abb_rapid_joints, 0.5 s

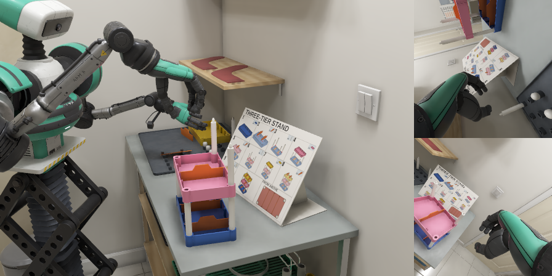R joints 78 53 -40 89 87 -82 -10, 551 -246 443, 12 11 -99, 75 64 16, 29, tips 15 25 124, 21 69 125, 4 69 125, -12 70 122, -28 72 109. L joints -28 30 26 131 42 -40 -75, 437 394 192, 71 52 -47, -58 81 1, 32, tips 15 -23 124, 24 -71 126, 7 -70 126, -10 -41 66, -21 -39 59. Torso joints 326. Base. Camera 802 -1091 694, -21 91 -34, 98 21 -4
T_ROB_R: MoveAbsJ [78.4,53.1,-39.8,89.2,87.4,-82.4,-9.7], vmax, fine, tool0;
T_ROB_R: g_MoveTo 29.4;
T_ROB_R: Set_thumb [15.1,24.8,124.5];
T_ROB_R: Set_index [20.9,69.0,125.1];
T_ROB_R: Set_middle [4.1,69.4,124.9];
T_ROB_R: Set_ring [-12.4,70.1,121.7];
T_ROB_R: Set_little [-27.5,72.1,109.4];
T_ROB_L: MoveAbsJ [-27.6,30.4,26.1,131.4,42.2,-39.6,-75.2], vmax, fine, tool0;
T_ROB_L: g_MoveTo 32.1;
T_ROB_L: Set_thumb [15.3,-23.3,124.3];
T_ROB_L: Set_index [24.0,-70.6,125.5];
T_ROB_L: Set_middle [6.6,-70.3,125.8];
T_ROB_L: Set_ring [-9.6,-40.6,65.9];
T_ROB_L: Set_little [-20.9,-38.9,59.5];
Set_torso [325.5];
Set_base [0.0,0.0,0.0];

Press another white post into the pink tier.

T_ROB_R: MoveAbsJ [78.4,53.1,-39.9,89.2,87.4,-82.4,-9.7], vmax, fine, tool0;
T_ROB_R: g_MoveTo 29.8;
T_ROB_R: Set_thumb [15.1,24.9,124.5];
T_ROB_R: Set_index [20.9,69.0,125.5];
T_ROB_R: Set_middle [4.1,69.0,125.4];
T_ROB_R: Set_ring [-12.4,70.0,121.7];
T_ROB_R: Set_little [-27.4,72.0,109.4];
T_ROB_L: MoveAbsJ [-11.7,43.0,15.7,104.4,56.4,-29.5,-85.3], vmax, fine, tool0;
T_ROB_L: g_MoveTo 32.2;
T_ROB_L: Set_thumb [15.4,-22.8,124.3];
T_ROB_L: Set_index [23.9,-70.1,125.5];
T_ROB_L: Set_little [-21.2,-39.3,59.1];
